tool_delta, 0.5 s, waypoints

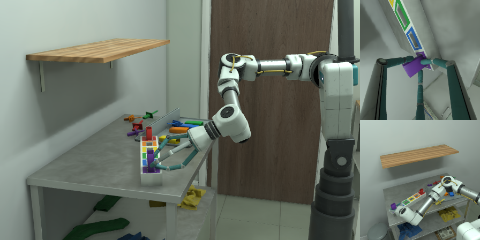R -78 501 1253, -85 53 -2, 33 51 -79, 29, tips 0 -27 199, 7 4 195, -23 15 199. Base. Camera 567, 0 27 96, 100 -1 0

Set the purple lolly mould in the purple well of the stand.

R503503500484530499485t500512497i501500500m511483495 B500500500
